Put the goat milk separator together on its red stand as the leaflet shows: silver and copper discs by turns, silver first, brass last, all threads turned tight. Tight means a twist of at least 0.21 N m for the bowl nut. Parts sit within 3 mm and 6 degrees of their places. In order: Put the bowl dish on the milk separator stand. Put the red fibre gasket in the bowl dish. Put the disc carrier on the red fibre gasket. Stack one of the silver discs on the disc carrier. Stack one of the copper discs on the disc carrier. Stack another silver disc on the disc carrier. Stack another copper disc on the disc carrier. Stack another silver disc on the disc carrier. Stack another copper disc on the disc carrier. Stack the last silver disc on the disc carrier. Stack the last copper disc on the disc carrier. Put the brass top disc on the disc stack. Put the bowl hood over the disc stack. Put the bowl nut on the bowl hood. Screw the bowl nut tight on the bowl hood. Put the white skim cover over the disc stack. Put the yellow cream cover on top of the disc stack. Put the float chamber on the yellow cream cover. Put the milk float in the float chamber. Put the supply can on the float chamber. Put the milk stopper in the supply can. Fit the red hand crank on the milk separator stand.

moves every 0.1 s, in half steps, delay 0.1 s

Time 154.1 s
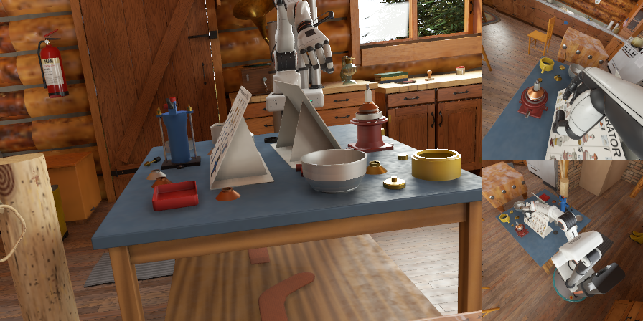C514 R575525654527596495491497400017t524539655i524594657m509562606r486557594l470555585e558431788

R406486557504510498500
R404484555502510498500
R402486552502510496500
R399486548504510496500
R401488542504510498500
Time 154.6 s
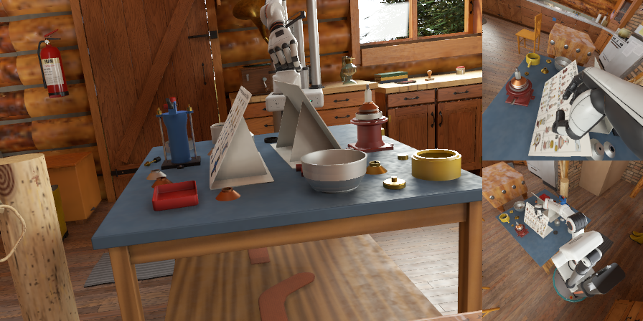C514 R549521668531595492481498402017t524539655i524594657m509562606r486557594l470555585e552426801

R396492536502510498500
R392498532502512498500
R394504528502512496500
R391510522500512496500
R391514516500512498500
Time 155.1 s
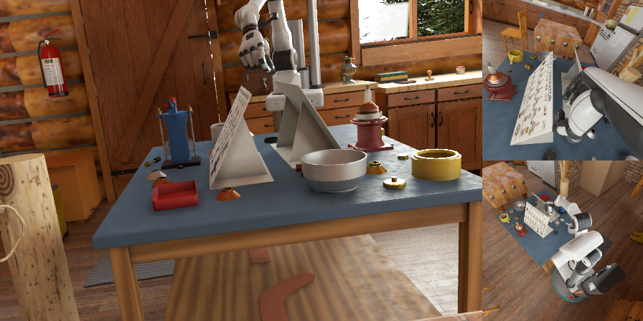C514 R521521676533594489470499405017t524539655i524594657m509562606r486557594l470555585e546426803

R395518512500510498500
R404536505500510498500
R414558501500510498500
R425574496500508498500
R433580495498508500500
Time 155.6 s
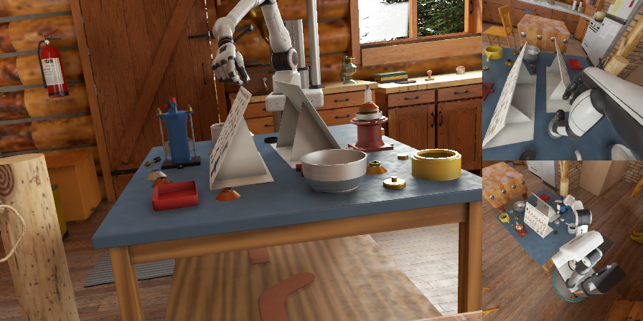C514 R496533676535592486463501407017t524539655i524594657m509562606r486557594l470555585e535431795

R439588495498508500500
R443588492498508500500
R443590492498508500500
R445590492498506500500
R445590494498506500500
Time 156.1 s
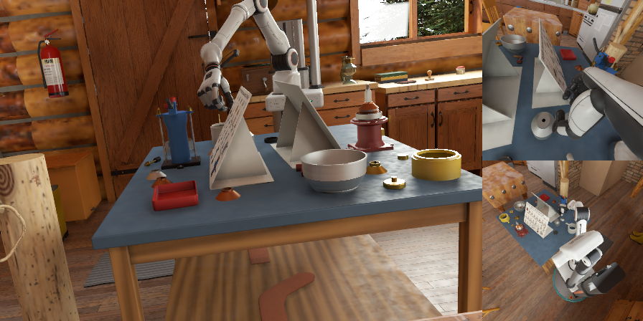C514 R480558674536592484458501409017t524539655i524594657m509562606r486557594l470555585e521443783

R445592492498508500500
R447590492498508500500
R451582492498508500500
R462562495
R478540496496504502500
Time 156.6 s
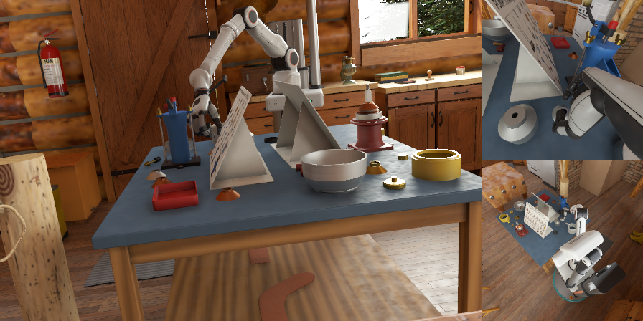C514 R466581672537591482453502412017t524539655i524594657m509562606r486557594l470555585e509459775

R490520497
R496510498
R498502500500502502500
hold
hold
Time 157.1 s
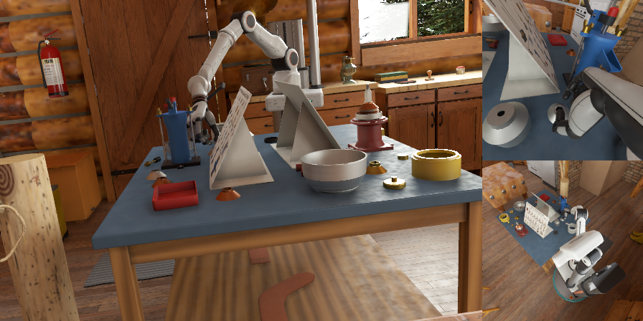C514 R464584672536591481452501412017t524539655i524594657m509562606r486557594l470555585e507462774

hold
R500498500
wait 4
R502498502
R504498502
hold
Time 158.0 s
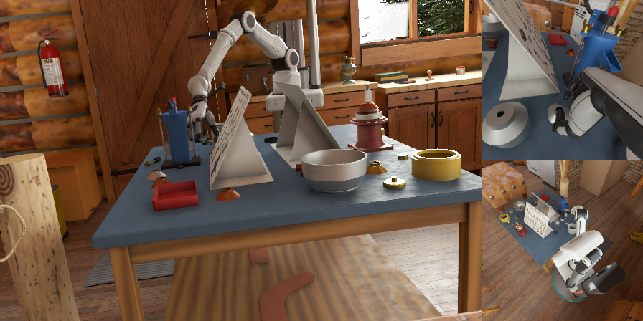C514 R464584672536591481452501412017t524539655i524594657m509562606r486557594l470555585e507462774

hold
hold
R504510502
R506524502
R504526502
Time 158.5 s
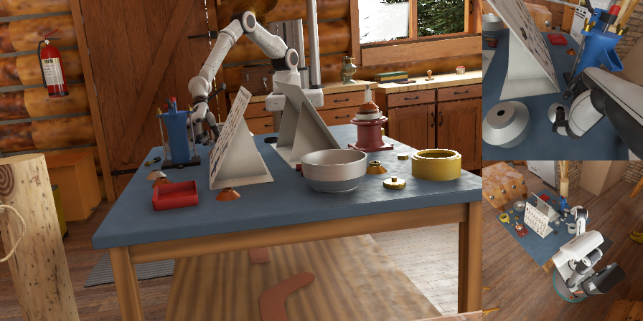C514 R464587672536591481452501412017t524539655i524594657m509562606r486557594l470555585e507463773

R502518500
hold
R502502502
hold
Rt500504500i500497500
Rt500506500i501495500
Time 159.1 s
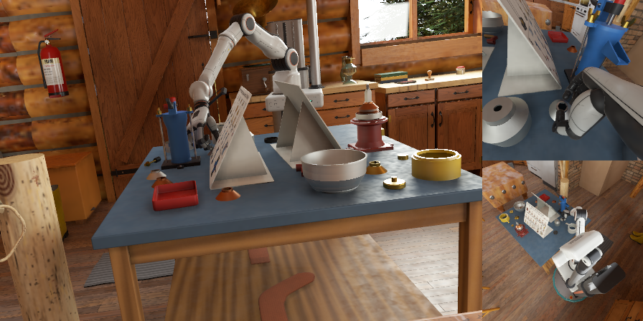C514 R464590672536591481452501412017t524540655i524594657m509562606r486557594l470555585e506465773

Ri501495500
Ri501495500
Rt500498499i500499499
Rt500501498i500497498m500500497r500501498l500501498
Rt500504497i500496497m500499495r500500496l501500496
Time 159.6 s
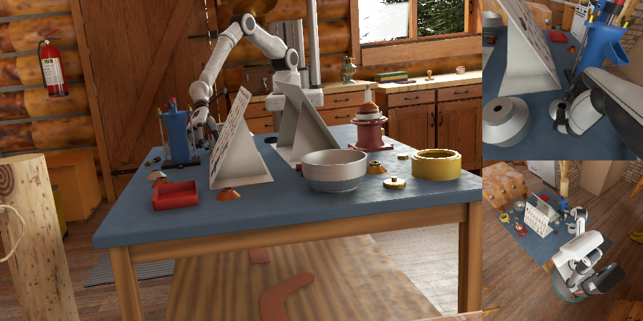C514 R464590672536591481452500412011t524543655i525589656m509562606r486557594l470555585e506465773

Ri501495498r500500496l501501496
Rt501506498i501494498m500500495r500500496l501501496
Rt501505499i501495499m500500495r500500496l501501496
Rt500503499i500497499m500500496r500501496
Rm500500496r500501496l500501497
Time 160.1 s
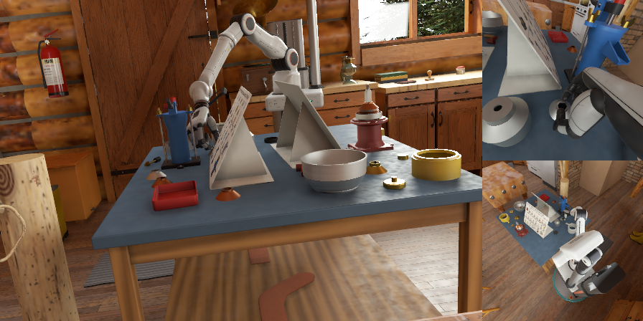C514 R464590672536591481452500413011t524542654i525588656m509561598r486557588l470557578e506465773

Rt500503499m500501497
R500496502r499502498
R500482502m500501500r499502500
R502462502
R510434503l500500501
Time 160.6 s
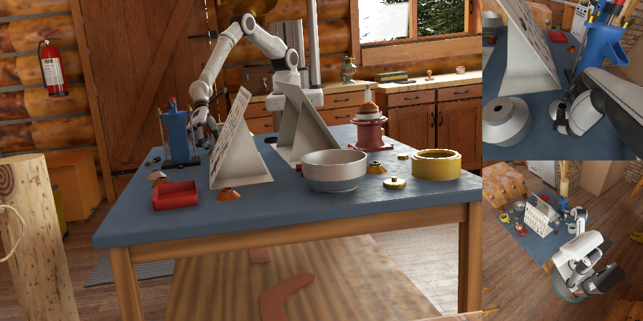C514 R464588672536591481452500413011t524542655i525588656m509562594r486559584l470558576e507463774

R523414506500502500500
R535404509500504500500i501497499r500500499l501500500
R545404513500506500500t501504499i501496499m500501498r500501498l501500498
R555408514502506500500t501505498i501495498m500501497r500501497l500501497
R563412515502506500500m500501497r500501497
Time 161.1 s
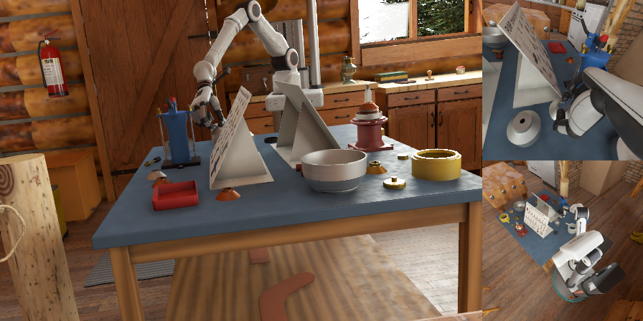C514 R472564674534591478448499415012t524542655i525588657m509563593r486560583l469558575e520445783

R573418514502508498500t500506498i500494498m500500498r500501497
R581424514502508498500m500500498l501501499
R583428512502508500500t500507498i501493497
R585428510500510500500
R583428508500510498500
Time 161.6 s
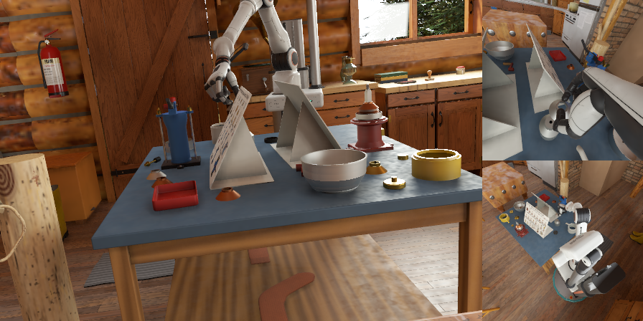C514 R493543677532591475440499420012t524542655i525588657m509564589r486561580l469560572e538430796

R583428506502508498500
R579430504502508500500
R574434500502508500500
R572438499502508498500
R574438496502510498500
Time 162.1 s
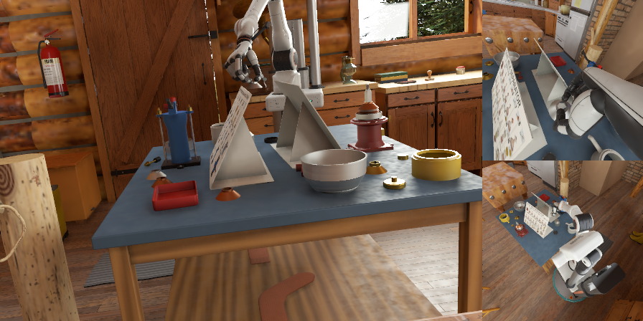C514 R513525677530591472432499426012t524542655i525588657m509564589r486561580l469560572e551424810

R578444492502510500500
R581458488500510500500
R585472483500510500500
R591488477500512498500
R596500471500514498500
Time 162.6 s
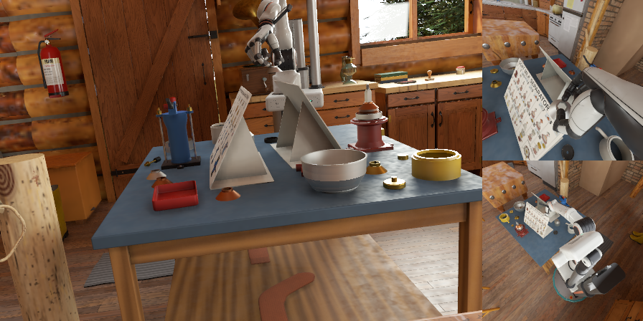C514 R533514674527591469426499433012t524542655i525588657m509564589r486561580l469560572e556422815

R598512466500514500500
R599512462500514500500
R597514459500514498500
R597516457500512498500
R595518453500512498500
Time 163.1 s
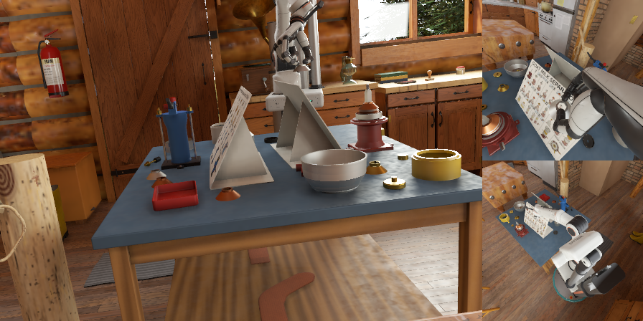C514 R559517663522591466417499445012t524542655i525588657m509564589r486561580l469560572e561425805

R590516449498514500500
R590516445498514500500
R588516443498512498500
R582514440498512498500
R579514436498512498500
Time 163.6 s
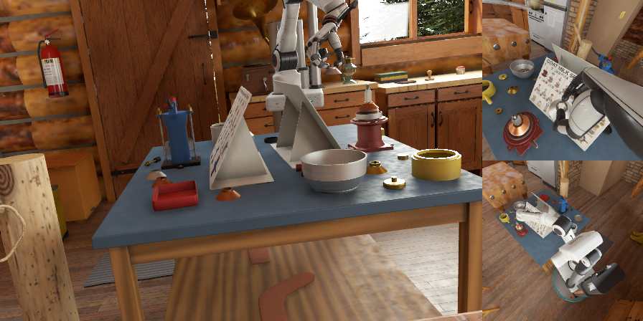C514 R584522648517591463410499456012t524542655i525588657m509564589r486561580l469560572e572434785

R575516434498512498500
R569516437498512500500
R558514445498510500500
R541514461498506498500
R522506476498504498500
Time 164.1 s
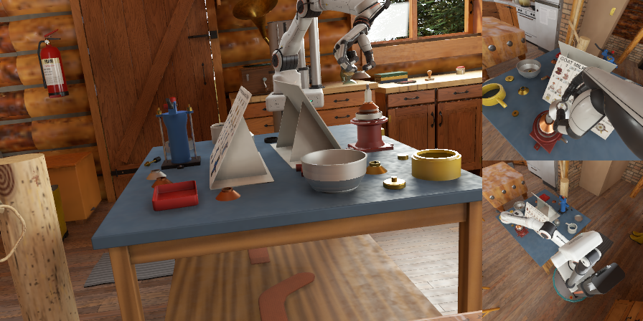C514 R605528629512592462405499468012t524542655i525588657m509564589r486561580l469560572e587458763

R511500487
R504498496
Ri501495498
R498496502t501504498i501496498
Rt500504498i500497498m500500502r500500501l500499501
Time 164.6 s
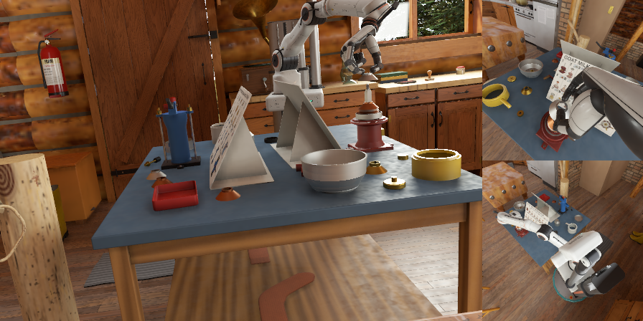C514 R607529626512591461405499469012t524543655i525588657m509564589r486561580l469560572e588461761

Rm500499503r500499503l501499502
Ri501497499m500499504l501499503
Rr500499502l501499502
hold
hold
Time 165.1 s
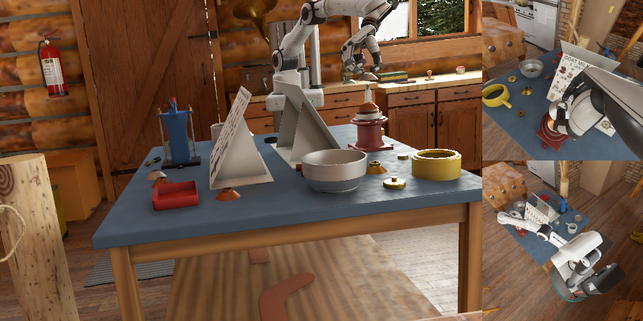C514 R607528626512591461405499469011t524543655i525588657m509563594r486560583l469558575e588461761

hold
hold
R496498502
hold
R496496502
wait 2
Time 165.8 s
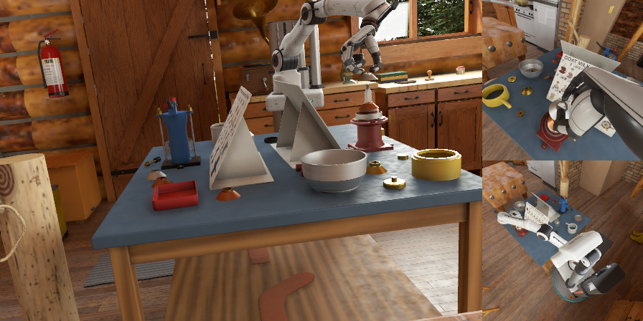C514 R607528626512591461405499469011t524543655i525588657m509563594r486559583l470558575e588461761

R498518502498502502500
R498538502496504502500
R498554502496504502500i500496498m500500501r499500501l500500501
R498552502t501503499
R498542504
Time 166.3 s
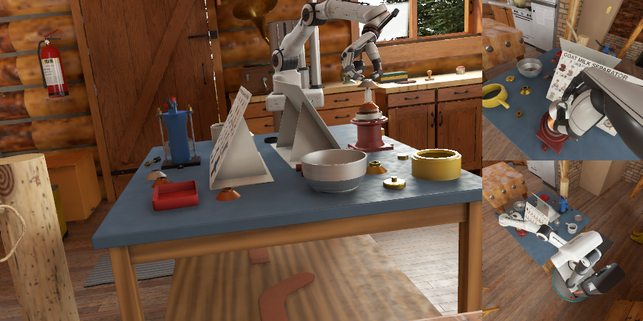C514 R607537626510591459404497471011t524543655i525588657m509563594r486559584l469558576e589464760

R498530502
R498532502t500504499l501500500
R498542502t500503499
R498540502
R498526502
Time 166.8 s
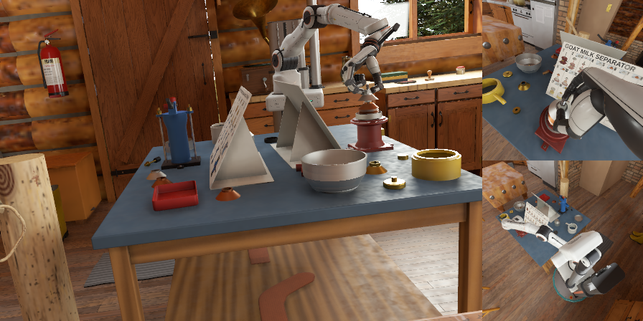C514 R607549626510591459404497471011t524542655i525588657m509563595r485559584l469558576e590467758

R498512504
hold
hold
hold
Rt500502499i500498499
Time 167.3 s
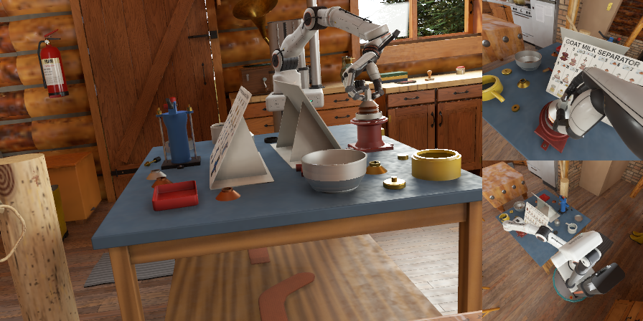C514 R607551626510591459404497471011t524542655i525588657m509563595r485559584l469558576e590467758

Rt501500500i500499500
Rt500499500i500501500
Rt500498500i500502500
Rt500497500i500504500
Rt500499500m500499505r500498504l500499502
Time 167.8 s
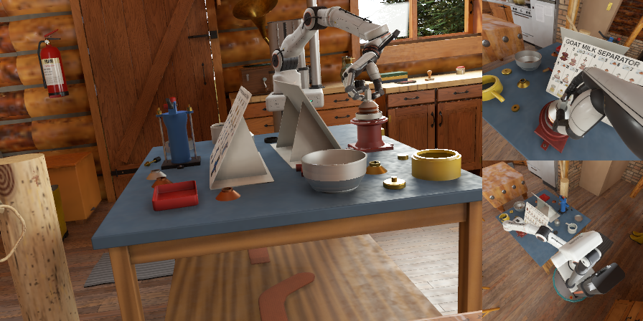C514 R607551626510591459404497471015t525540655i525590657m509563595r485559584l469558576e590467758

Rm500499508r501497505l500500504
Rt500501500m499500508r501497505l500500504
Rr500500503
Rm500500503r500500503l500500502
Rl500500502
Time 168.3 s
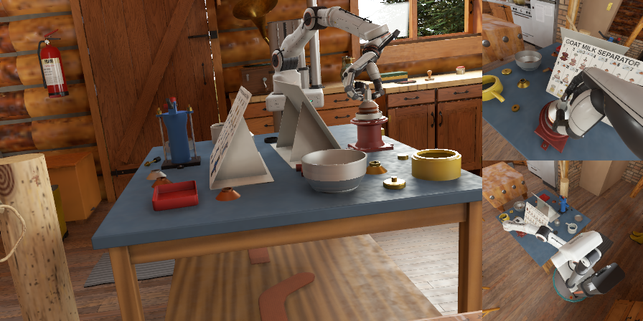C514 R607551626510591459404497471015t525541655i525592657m509562605r486556592l469557582e590467758

Rr500500502
Rr500501502l501499501
R498484502l501499501
R498462502
R498436502l501499501
R498414504
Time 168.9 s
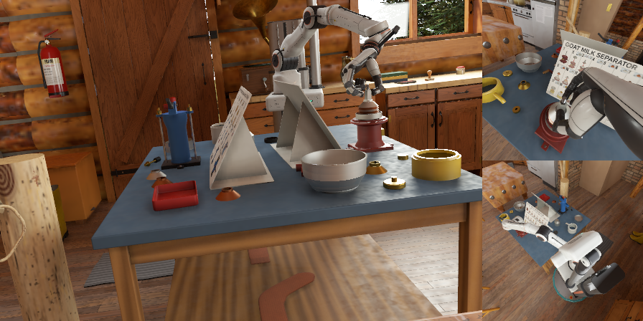C514 R607544626510590458404497471015t525541655i525592657m509562605r486557594l470556584e590465759

R480412502500498500500t499498500i499502500
R450428498500494500500
R421448494502492500500
R409456493502490498500
R403460493500488498500
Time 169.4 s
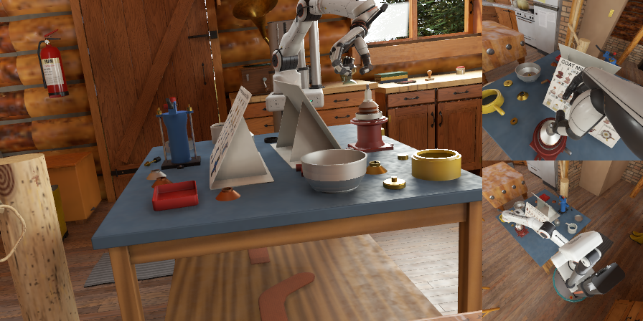C514 R592526625512591460406498466017t524539655i524594657m509562605r486557594l470556584e581454763

R403462493500488500500
R401462493500490500500
R401464493500490500500
R411466495500490500500
R428472497498492500500
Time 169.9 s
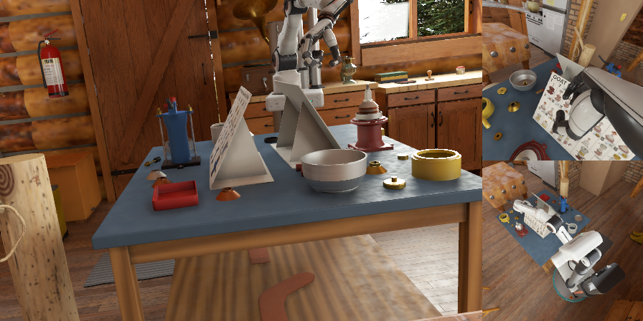C514 R569518623517591462410498456017t524539655i524594657m509562605r486557594l470556584e570447767

R452480500498496500500
hold
R496496500
hold
hold
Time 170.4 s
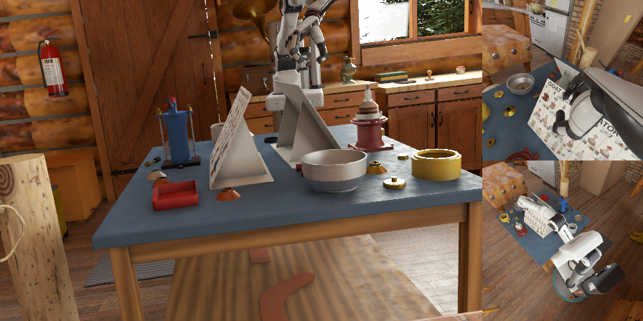C514 R561515622518591462411498454017t524539655i524594657m509562605r486557594l470556584e565445768

B500499500
B499496502
B499493504
B498489507
B497484509
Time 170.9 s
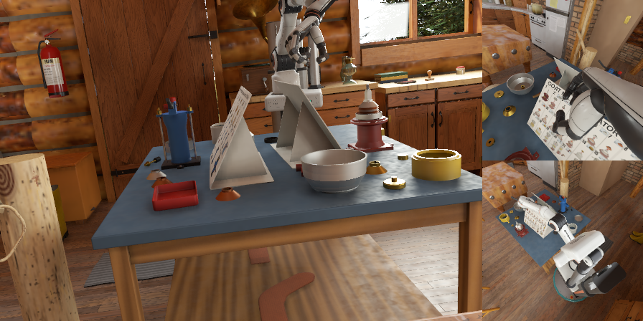C514 R561515623518591462412498453017t524539655i524594657m509562605r486557594l470556584e563445769

B496480511
B496476513
B496473515
B495469516
B494465518
